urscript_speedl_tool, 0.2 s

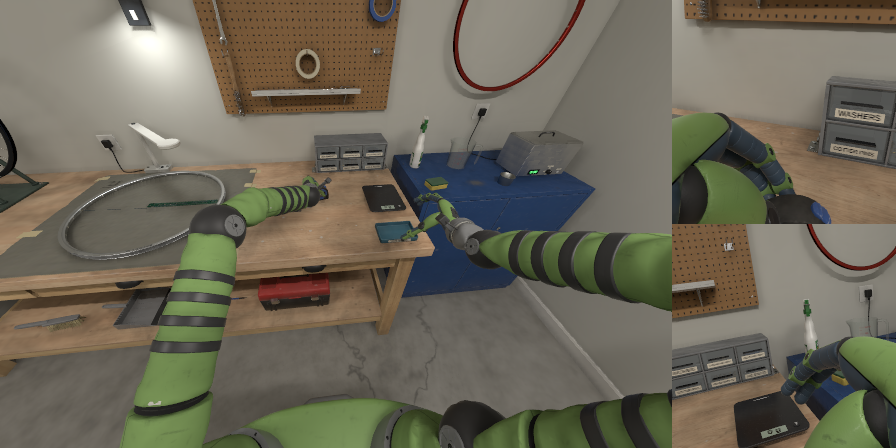R 228 433 516, -49 67 56, 46 -35 82, 118, tips 15 -28 141, 23 110 144, 6 110 144. L -72 567 873, 34 73 59, 60 32 -73, 33, tips 14 -15 148, 23 -62 144, 6 -64 144. Camera 1515, 0 66 75, 100 0 0

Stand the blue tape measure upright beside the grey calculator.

speedl(in_tool([0.000, 0.000, 0.000, 0.00, 0.00, 0.00]), a=5) # right
rq_move(0) # right
set_thumb([0.000, 0.000, 0.000]) # right
set_index([0.000, 0.000, 0.000]) # right
set_middle([0.000, 0.000, 0.000]) # right
speedl(in_tool([-0.018, -0.007, 0.063, 0.00, 0.00, 0.00]), a=5) # left
rq_move(215) # left
set_thumb([0.000, 0.000, 0.000]) # left
set_index([0.000, 0.000, 0.000]) # left
set_middle([0.000, 0.000, 0.000]) # left
